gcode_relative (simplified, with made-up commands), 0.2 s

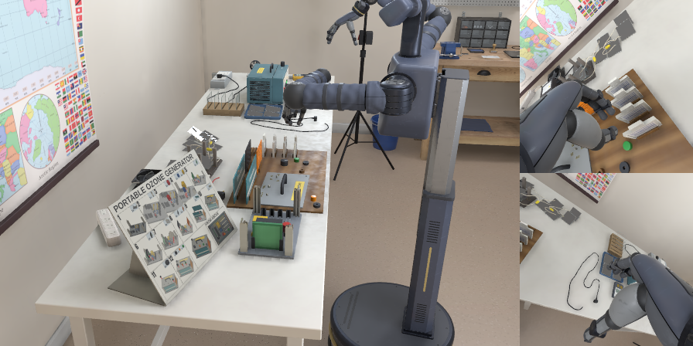R 362 -411 441, 0 0 -100, 100 0 0, 96, tips 15 -12 123, 21 106 124, 4 106 125, -13 107 122, -28 104 102. L 484 -86 166, 0 1 -100, -98 -18 0, 17, tips 15 -31 124, 24 -63 126, 6 -63 125, -10 -40 66, -21 -39 60. Base. Camera -45 1949 909, 29 -86 -42, -95 -32 0

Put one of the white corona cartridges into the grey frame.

T1 G91 G1 X0.0 Y-0.3 Z-0.1
T2 G91 G1 X-2.8 Y-13.5 Z-9.5 A0.0 B0.0 C0.0 S16.7
